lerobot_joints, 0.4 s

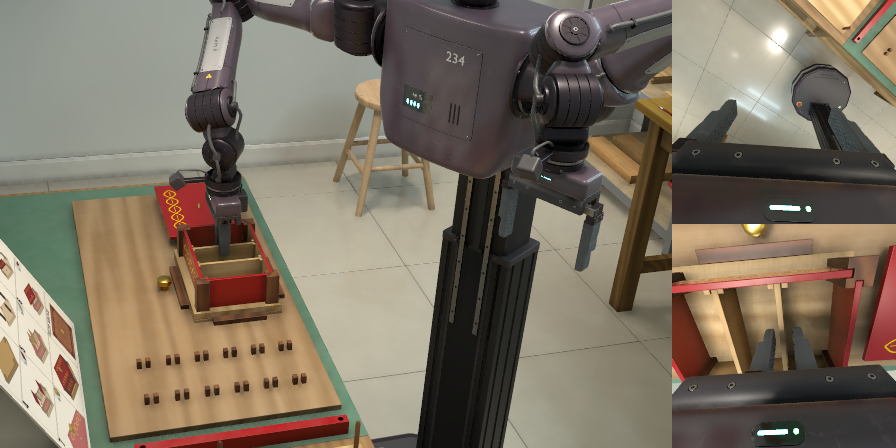R joints 84 85 -119 123 -59 -18 -27, 295 -349 83, 0 0 -100, -50 -86 0, 20. L joints 6 136 5 122 -72 44 129, 361 363 425, 0 0 -100, 0 -100 0, 110. Torso joints 841. Base. Camera 1466 938 1103, -67 -57 -48, -67 74 6
{"right_j1.pos": 84.1, "right_j2.pos": 85.4, "right_j3.pos": -119.2, "right_j4.pos": 122.6, "right_j5.pos": -59.5, "right_j6.pos": -18.5, "right_j7.pos": -27.5, "right_grip.pos": 18, "left_j1.pos": 6.4, "left_j2.pos": 135.8, "left_j3.pos": 5.4, "left_j4.pos": 121.8, "left_j5.pos": -71.5, "left_j6.pos": 44.3, "left_j7.pos": 129.0, "left_grip.pos": 100, "t1.pos": 840.9, "forward.pos": 0.0, "left.pos": 0.0, "turn_left.pos": 0.0}

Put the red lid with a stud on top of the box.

{"right_j1.pos": 89.3, "right_j2.pos": 105.6, "right_j3.pos": -114.8, "right_j4.pos": 125.6, "right_j5.pos": -68.6, "right_j6.pos": -14.4, "right_j7.pos": -42.5, "right_grip.pos": 21, "left_j1.pos": 6.4, "left_j2.pos": 135.9, "left_j3.pos": 5.5, "left_j4.pos": 121.7, "left_j5.pos": -71.6, "left_j6.pos": 44.5, "left_j7.pos": 128.9, "left_grip.pos": 100, "t1.pos": 839.7, "forward.pos": -0.1, "left.pos": 0.0, "turn_left.pos": 0.0}
